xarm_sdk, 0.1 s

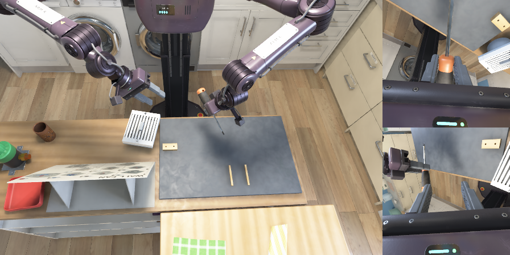R 423 -78 330, 1 66 -75, 1 -75 -66, 52. L 405 128 224, -35 -21 -91, 51 -86 0, 26. Base. Camera 916 -11 1000, -48 6 -87, 6 100 4
right.set_servo_cartesian([423.5, -77.7, 329.5, -138.8, -0.8, -0.1])
right.set_gripper_position(400)
left.set_servo_cartesian([405.4, 127.8, 223.9, 179.7, 24.4, 30.3])
left.set_gripper_position(203)
base.move(0.0, 0.0, 0.0)

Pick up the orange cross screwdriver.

right.set_servo_cartesian([420.0, -74.0, 315.7, -138.7, -0.1, 0.5])
left.set_servo_cartesian([407.5, 102.0, 228.5, 179.8, 29.6, 44.3])
left.set_gripper_position(0)
base.move(-0.1, 0.0, 0.0)
